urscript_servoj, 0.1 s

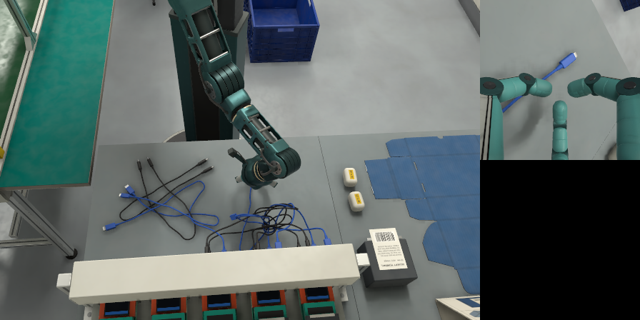R joints -59 29 53 -18 -112 -86, 239 308 43, -52 -11 -85, -61 75 27, 22, tips 0 -19 137, 17 10 136, -16 9 137. Torso joints 752. Base. Camera 838 427 1086, -50 -15 -85, -35 94 4
servoj([-1.0264, 0.5130, 0.9315, -0.3195, -1.9615, -1.5096])
rq_move(218)
set_thumb([0.000, -0.019, 0.137])
set_index([0.017, 0.010, 0.136])
set_middle([-0.016, 0.009, 0.137])
set_torso([0.752])
set_base([0.000, 0.000, 0.0000])

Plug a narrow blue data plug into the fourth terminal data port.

servoj([-1.0313, 0.5013, 0.9444, -0.3178, -1.9653, -1.5056])
set_index([0.017, 0.009, 0.136])
set_middle([-0.016, 0.010, 0.136])
